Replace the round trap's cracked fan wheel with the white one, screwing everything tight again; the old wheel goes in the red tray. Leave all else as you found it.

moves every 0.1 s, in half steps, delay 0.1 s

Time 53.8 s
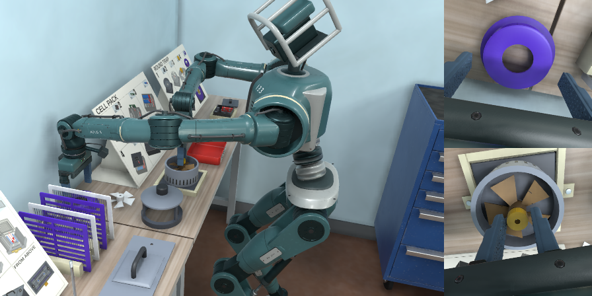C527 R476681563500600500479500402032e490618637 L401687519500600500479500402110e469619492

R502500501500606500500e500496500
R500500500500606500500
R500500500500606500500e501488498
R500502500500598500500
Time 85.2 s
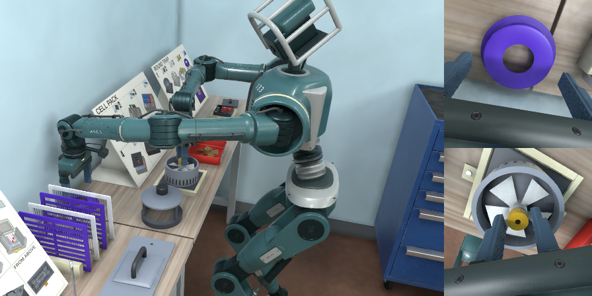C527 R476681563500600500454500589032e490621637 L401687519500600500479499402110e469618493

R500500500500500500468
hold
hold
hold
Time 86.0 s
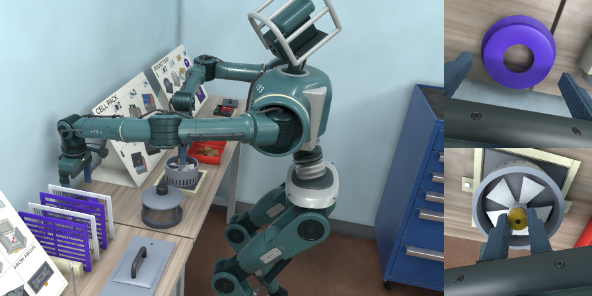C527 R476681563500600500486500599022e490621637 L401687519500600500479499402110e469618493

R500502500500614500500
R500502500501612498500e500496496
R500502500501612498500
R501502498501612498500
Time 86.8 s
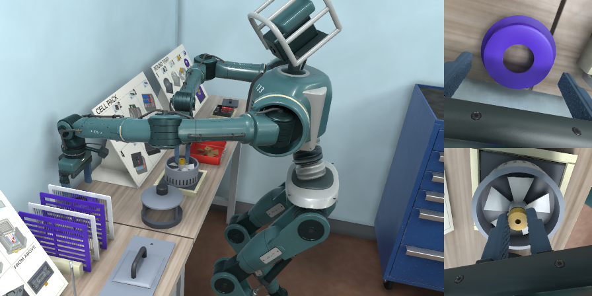C527 R476681563499600500600501504022e490620638 L401687519500600500479499402110e469618493

R501502498501612498500
R501502498501614498500
R501502498501612498500e500496496
R501502498501612498500
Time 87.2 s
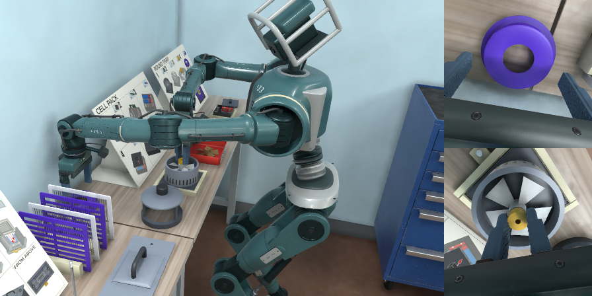C527 R476681563499600500570501429022e490620637 L401687519500600500479499402110e469618493

R501502498499612497500
R501502498499612497500e500500500
R501502498501614498500
R501502498501614498500
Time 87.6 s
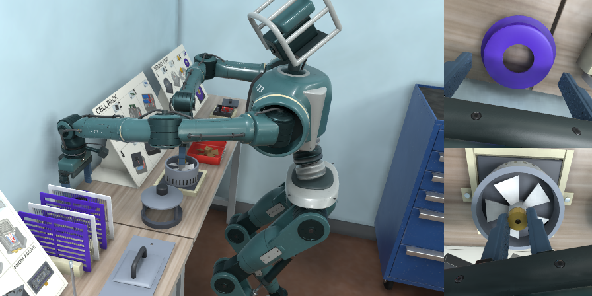C527 R476681563500600500495500400022e490619637 L401687519500600500479499402110e469618493

R501502498498612499500e500496500
R501502498500612500500
R501502498501612498500
R501502498500610500500
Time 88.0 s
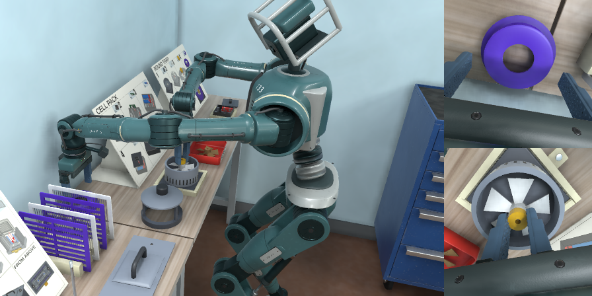C527 R476681563500600501423500437022e490618637 L401687519500600500479499402110e469618493

R501502498500588500500e500498500
R501502498500544500500
R501502498500512500500
hold
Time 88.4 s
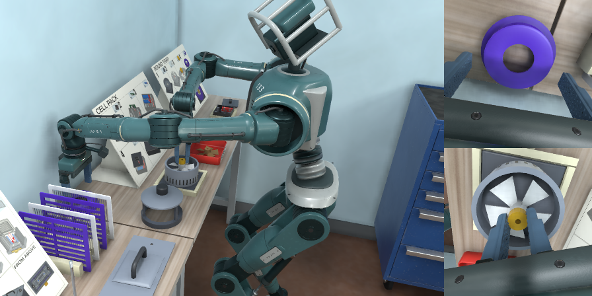C527 R476681563499600500402500482022e490618637 L401687519500600500479499402110e469618493

hold
R501502498498500499510
hold
R500500500500498500500
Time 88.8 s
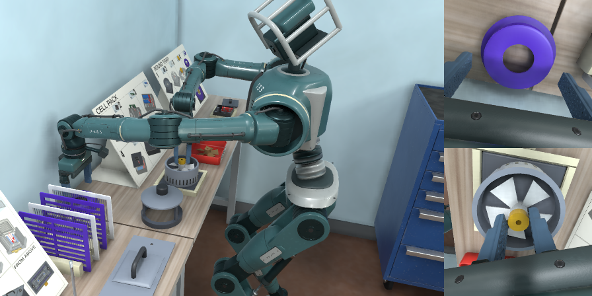C527 R476682563500600500402500483032e490618637 L401687519500600500479499402110e469618493

hold
R500498500500476500500
R500500500500436500500
R499500502500406500500e500502500
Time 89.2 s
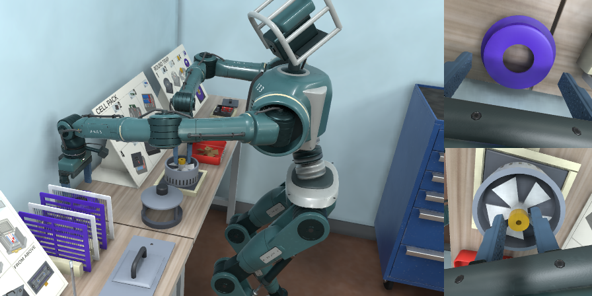C527 R476682563500600500405500469032e490618637 L401687519500600500479499402110e469618493

R499500502500394500500
R500500500500394500500
R500500500500394500500e500502500
R500500500500394500500
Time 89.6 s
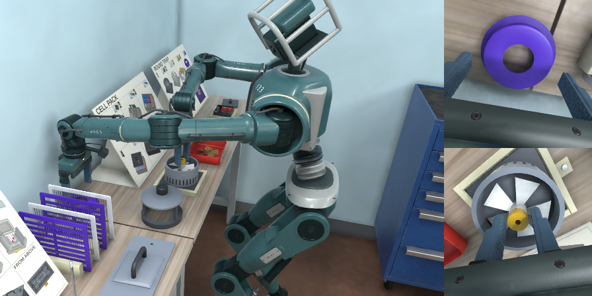C527 R476682563500600500453500412032e490619637 L401687519500600500479499402110e469618493

R500500500499394502500
R500500500498394499500e500502500
R500500500498392499500
R500500500500394500500
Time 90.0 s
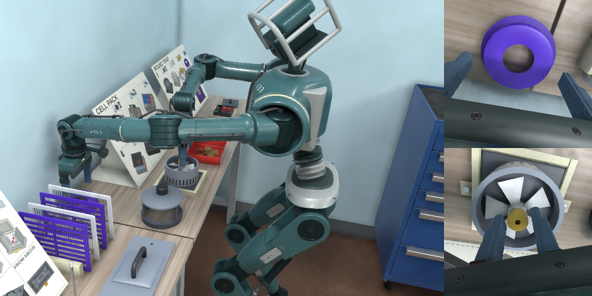C527 R476682563500600500529500404032e490620637 L401687519500600500479499402110e469618493

R500500500499394502500e500500500
R500500500499394502500
R500500500500396500500
R500500500500394500500e500502500
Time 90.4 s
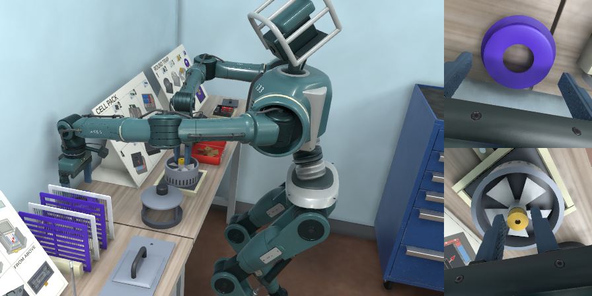C527 R476682563500600500588500453032e490620637 L401687519500600500479499402110e469618493

R500500500500392500500
R500500500499394502500
R500500500499396502500e500500500
R500500500500394500500
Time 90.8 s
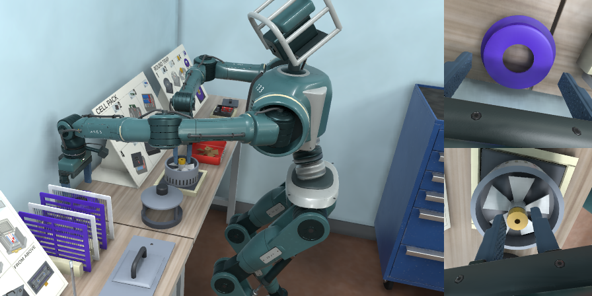C527 R476682563500600500596500529032e490621637 L401687519500600500479499402110e469618493

R500500500500394500500
R500500500500394500500e500500500
R500500500500396500500
R500500500500394500500
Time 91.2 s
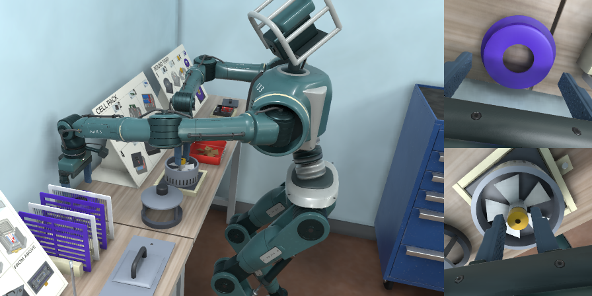C527 R476681563500600500547500588032e490621637 L401687519500600500479499402110e469618493

R500502500497394501500e499498502 Le499500502
R500500500497418501500
R500498500500458500500
R500498500
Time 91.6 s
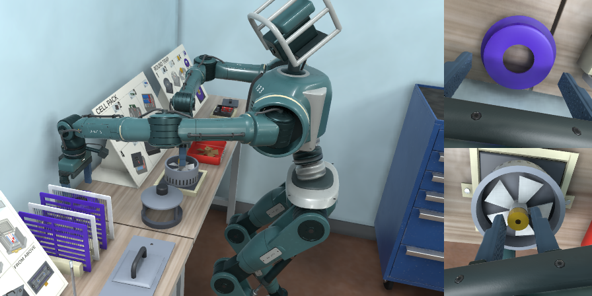C527 R476682563500600500484500599032e490621638 L401687519500600500479499402110e469618493

hold
R500502500500500500468
R500500500
hold
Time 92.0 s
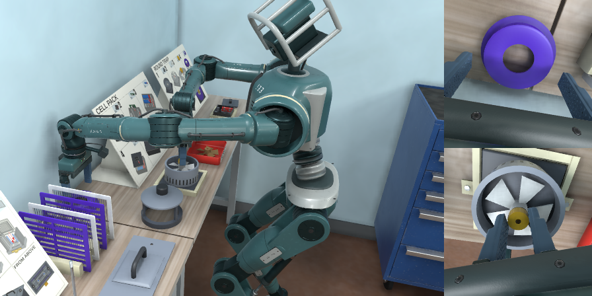C527 R476682563500600500481500598023e490621637 L401687519500600500479499402110e469618493

hold
R500500500500526500500
R500500500500570500500
R500500500500602500500
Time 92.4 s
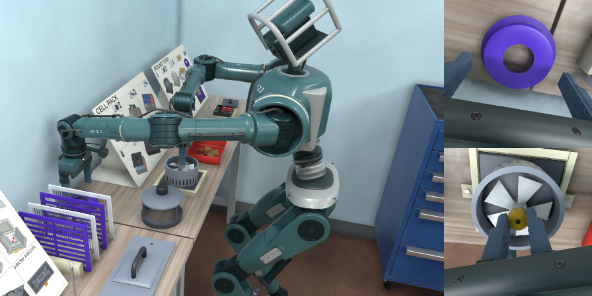C527 R476682563500600500496500600022e490621637 L401687519500600500479499402110e469618493

R500500500500610500500e500498500
R500500500501610498500
R500500500501614498500
R500500500501614498500e500494496
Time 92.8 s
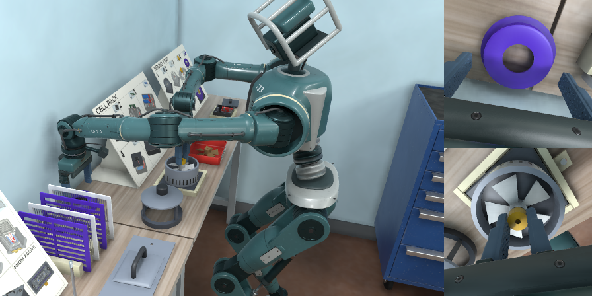C527 R476682563500600500570500572022e490621638 L401687519500600500479499402110e469618493

R500500500501612498500
R500500500501614498500
R500500500501612498500
R500500500501612498500e500496496
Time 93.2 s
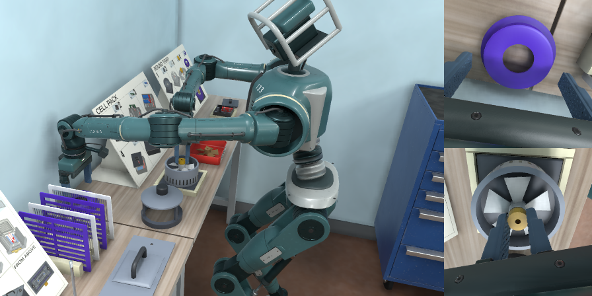C527 R476682563499600500600501496022e490620638 L401687519500600500479499402110e469618493

R502500501501612498500
R502500501501612498500
R502500501501614498500e500498500
R500500500499612497500
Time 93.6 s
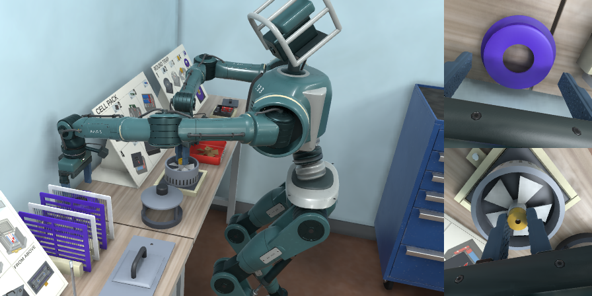C527 R476682563499600500564501423022e490620637 L400687519500600500479499402110e469618493

R500500500499612497500
R500500500499612497500e500496496
R501500498501614498500
R501500498501612498500
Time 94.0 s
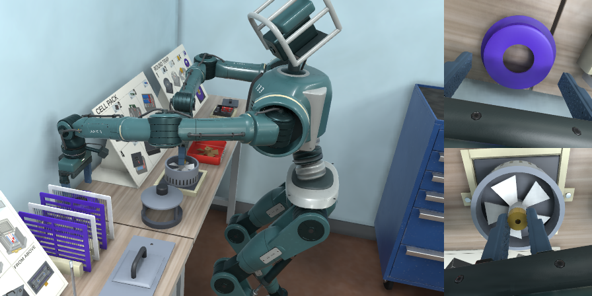C527 R476682563499600500487500401022e490619637 L401687519500600499479499402110e469618493

R503500499499612497500
R502500501498614499500e500492500
R501500498501612498500
R501500498501588498500
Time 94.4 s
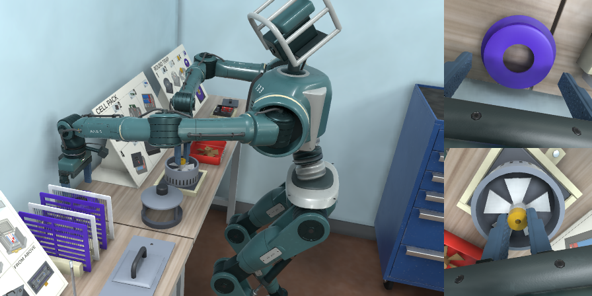C527 R476682563500600500418500443022e490618637 L400687519500600500479499402110e469618493

R501500498500544500500
hold
hold
R501500498500500500510
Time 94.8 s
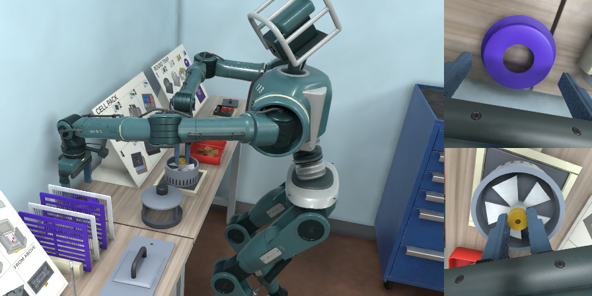C527 R476682563500600500405500470022e490618637 L401687519500600500479499402110e469618493

hold
hold
hold
R499500502500492500500
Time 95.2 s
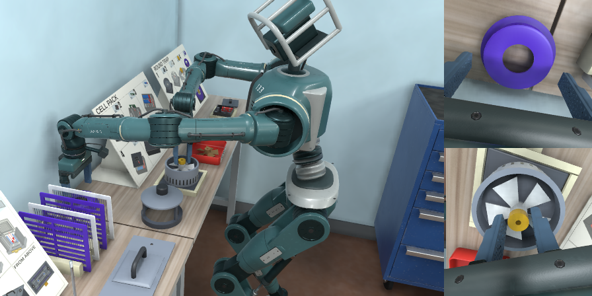C527 R476682563500600500405500470032e490618637 L401687519500600500479499402110e469618493

R499500502500456500500
R500500500500416500500
R500500500500398500500e500502500
R500500500500394500500
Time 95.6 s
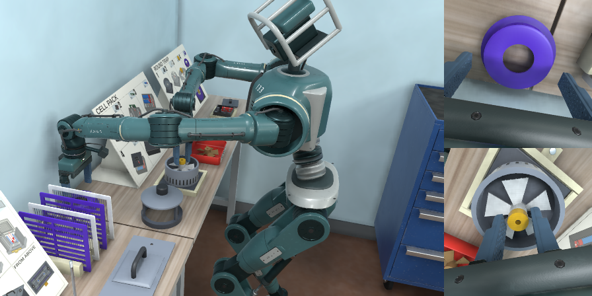C527 R476682563500600500424500435032e490619637 L401687519500600500479499402110e469618493

R500500500500394500500
R500500500500396500500e500500500
R500500500498394499500
R500500500498394499500
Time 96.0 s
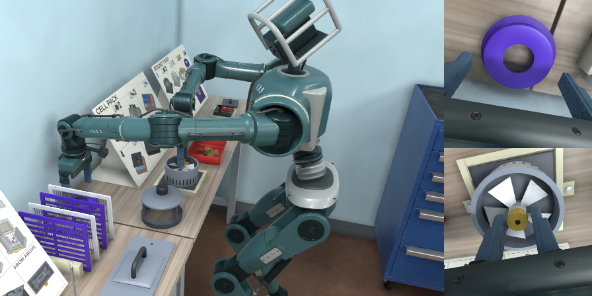C527 R476682563500600500493500400032e490619637 L401687519500600500479499402110e469618493

R499500502500394500500
R500500500499394502500e500500500
R500500500499396502500
R500500500500394500500
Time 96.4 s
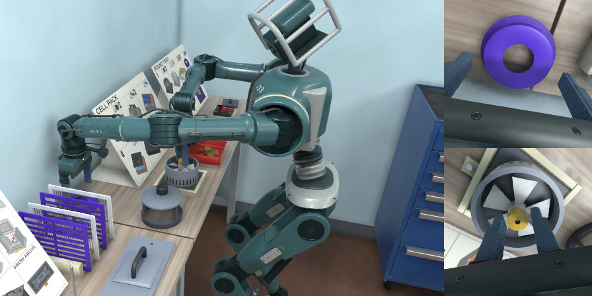C527 R476682563500600500565500424032e490620637 L401687519500600500479499402110e469618493

R500500500500392500500e500498496
R500500500500392500500
R500500500499394502500
R500500500499394502500
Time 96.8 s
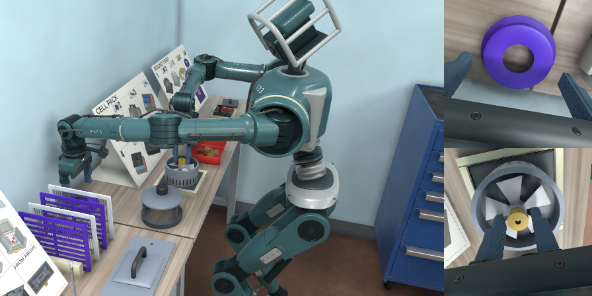C527 R476682563500600500600500493032e490620637 L401687519500600500479499402110e469618493

R500500500500394500500e500500500
R500500500500394500500
R500500500500394500500
R500500500500394500500e500500500
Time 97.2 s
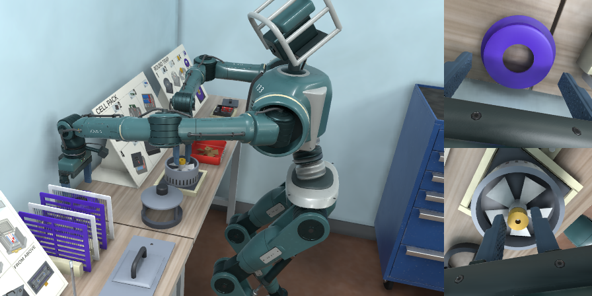C527 R476682563500600500575500566032e490621637 L401687519500600500479499402110e469618493

R500500500499396502500
R500500500499394502500
R500500500500394500500
R500500500500394500500e500496500 Le500502500
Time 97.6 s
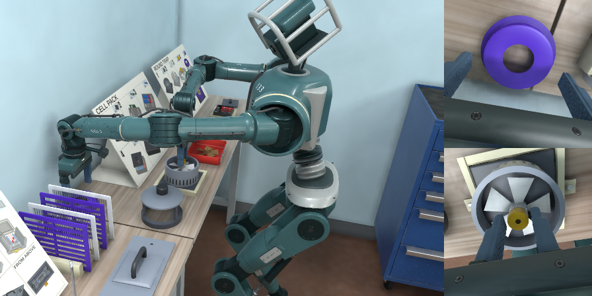C527 R476682563500600500507500600032e490621637 L401687519500600500479499402110e469617493

R500500500498394499500
R500500500500394500500
R500500500500394500500
R500500500500400500500e500500500
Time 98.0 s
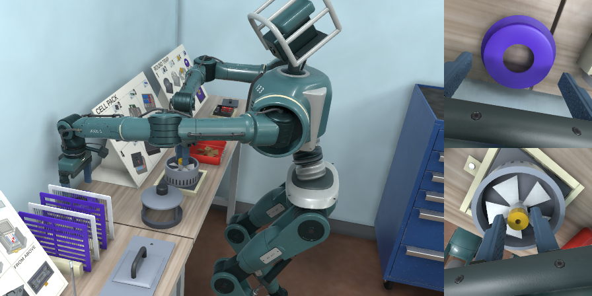C527 R476682563500600500435500576032e490621637 L400687519500600500479499402110e469618493

R500500500498438499500
R500500500500476500500
R500500500500496500500
R500500500500500500468
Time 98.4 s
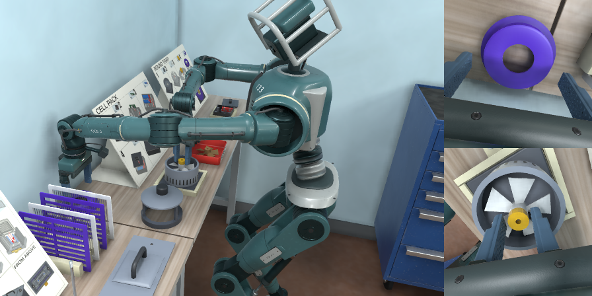C527 R476682563500600500411500546032e490622637 L401687519500600500479499402110e469617493

hold
hold
R500500500
R500500500500508500500
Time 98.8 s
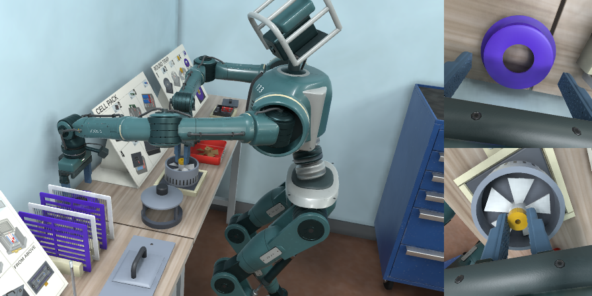C527 R476682563500600500411500546022e490622637 L401687519500600500479499402110e469617493

R500500500500546500500
R500500500500588500500e502494501
R500500500500610500500
R500500500500614500500
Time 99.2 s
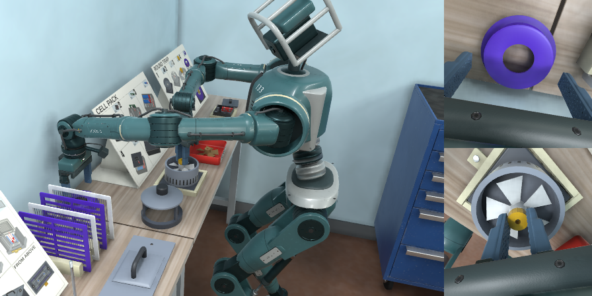C527 R476682563500600500438500579022e490621637 L401687519500600500479499402110e469618493

R500500500500614500500
R500500500501612498500e500496496
R500500500501614498500
R500500500501612498500
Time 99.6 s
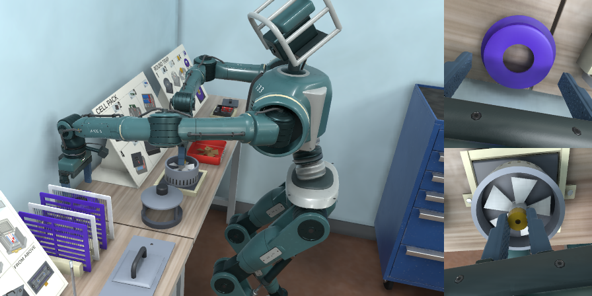C527 R476682563500600500517500598022e490621638 L401687519500600500479499402110e469618493

R500500500501612498500
R500500500501612498500e500494496
R500500500501614498500
R500500500501614498500
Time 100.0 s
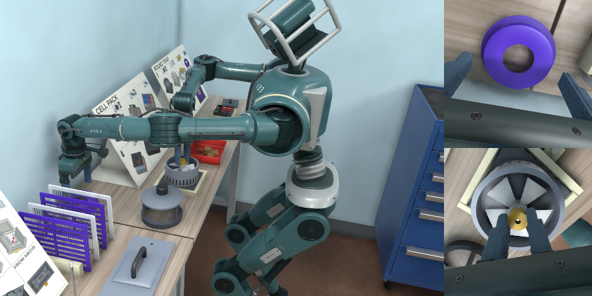C527 R476682563500600500585501553022e490621638 L401687519500600500479499402110e469617493

R500500500501614498500
R500500500501612498500e500496496
R500500500501614498500
R500500500501614498500
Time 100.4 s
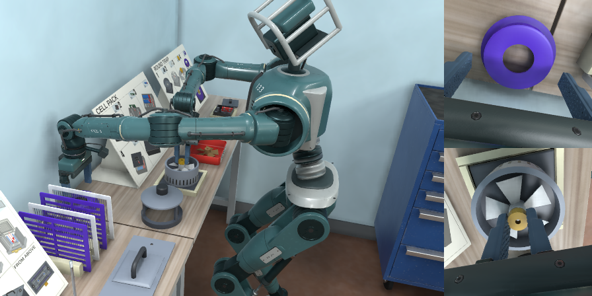C527 R476682563499600500596501473022e490620638 L401687519500600500479499402110e469617493

R500500500501612498500e500498496
R500502500501612498500
R500502500499614497500
R500500500499614497500e500498500
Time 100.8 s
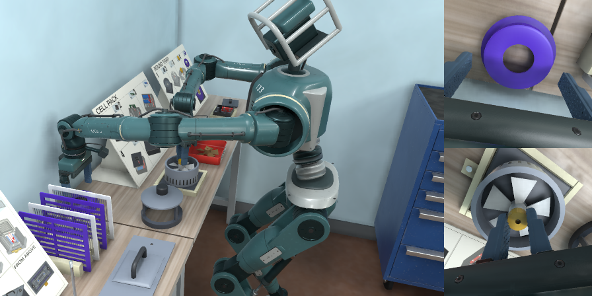C527 R476682563499600500544501410022e490620637 L401687519500600500479499402110e469618493

R500500500499612497500
R500502500501612498500
R500502500501612498500e500498500
R500500500500612500500
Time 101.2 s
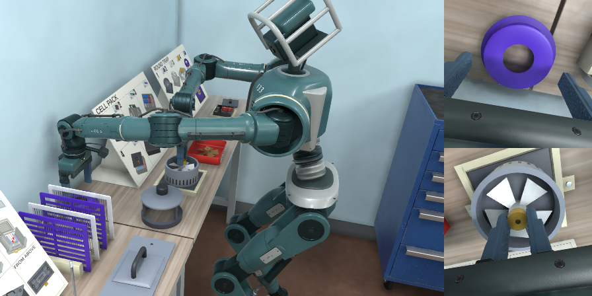C527 R476682563500600500463500407022e490620637 L401687519500600500479499402110e469618493

R500502500500612500500
R500502500500606500500e501494503
R500500500500566500500
hold
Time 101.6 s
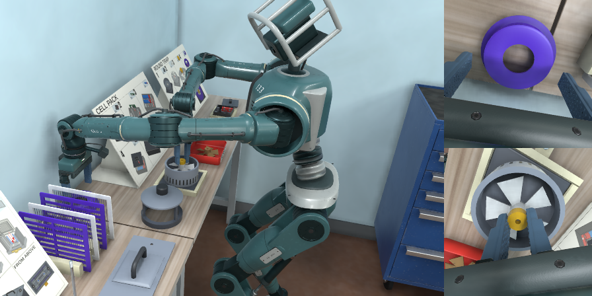C527 R476682563500600500409500459022e490619637 L401687519500600499479499402110e469618493

R500500500500504500500
hold
hold
R500500500500500500510
hold
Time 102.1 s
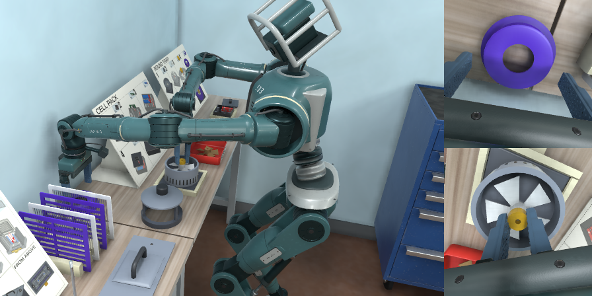C527 R476682563500600500407500463022e490618637 L401687519500600500479499402110e469618493

hold
hold
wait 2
R500500500500492500500
R500500500500456500500
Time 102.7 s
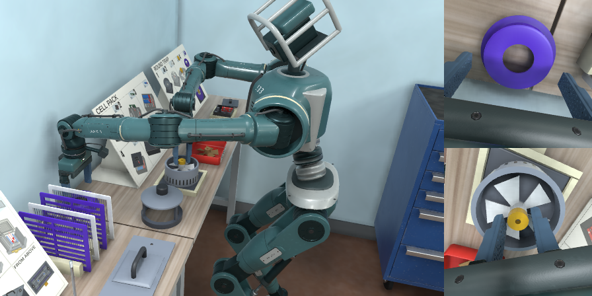C527 R476682563500600500407500463032e490618637 L401687519500600500479499402110e469618493

R500500500500418500500
R500500500500398500500
R500500500500394500500e500498500
R500500500500394500500
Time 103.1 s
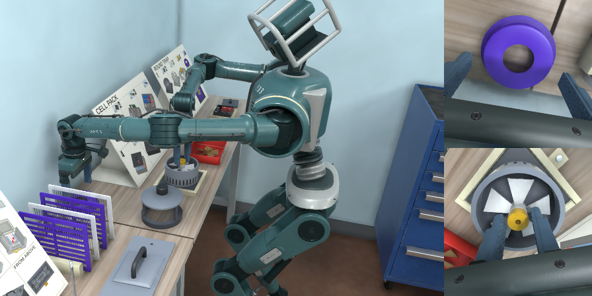C527 R476682563500600500437500422032e490620637 L401687519500600500479499402110e469618493

R500500500500394500500
R500502500500394500500
R500500500500396500500e500500500
R500500500498394499500
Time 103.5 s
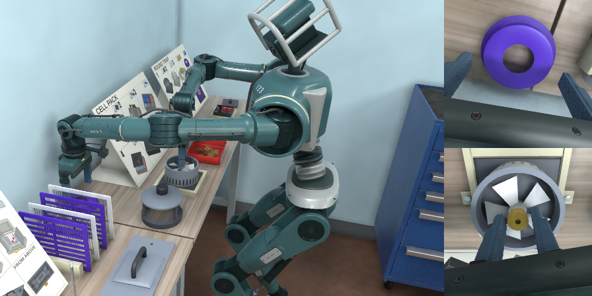C527 R476682563500600500510500401032e490620637 L401687519500600500479499402110e469618493

R500500500497392501500
R500500500499396502500e500502500
R500500500500394500500
R500500500500394500500e500496496
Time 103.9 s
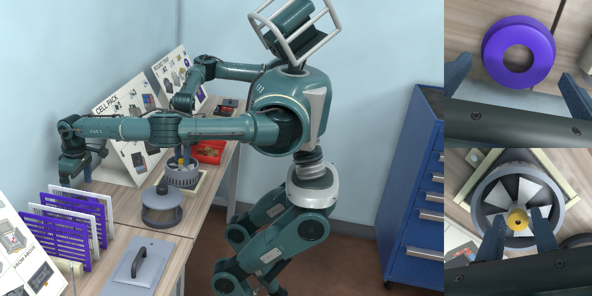C527 R476682563500600500578500437032e490621638 L400687519500600500479499402110e469618493

R500500500499396502500
R500498500499394502500
R500500500500394500500
R500500500500394500500e500502500
